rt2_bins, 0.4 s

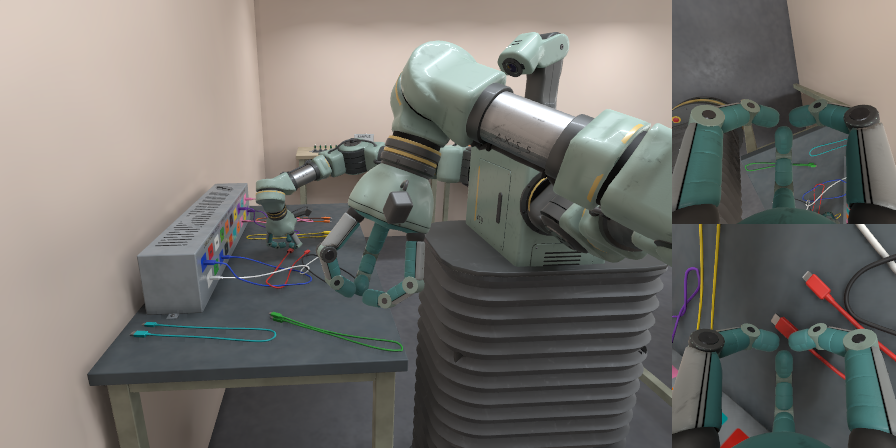R 562 -426 29, -14 -52 -84, 21 82 -54, 12, tips 0 -14 132, 12 7 133, -12 7 133. L 420 410 269, 36 13 -93, 87 32 38, 12, tips 0 14 132, 12 -7 132, -12 -7 133. Base. Camera 459 829 487, -4 -95 -30, -100 4 -2

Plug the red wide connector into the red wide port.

0 128 128 115 128 128 127 233 128 128 128 128 128 128 128 128 128 128 128 128 128 128 128 232 128 128 128 128 128 128 128 128 128 128 128 128
